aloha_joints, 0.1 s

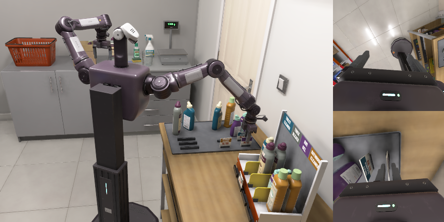R joints -54 131 -38 69 12 42 10, 353 -695 58, 0 0 -100, -87 -50 0, 18. L joints -5 145 18 100 -84 55 115, 414 357 414, 0 0 -100, 0 -100 0, 110. Torso joints 859. Base. Camera -1162 -723 959, 83 31 -45, 37 -93 3
[-0.094, 2.528, 0.313, 1.748, -1.469, 0.957, 2.011, 1.00, -0.951, 2.281, -0.658, 1.208, 0.211, 0.741, 0.173, 0.16, 0.859, 0.000, 0.000, 0.000]

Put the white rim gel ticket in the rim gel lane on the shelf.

[-0.094, 2.529, 0.312, 1.747, -1.469, 0.957, 2.011, 1.00, -0.949, 2.272, -0.642, 1.206, 0.185, 0.738, 0.155, 0.16, 0.859, 0.000, 0.000, 0.000]
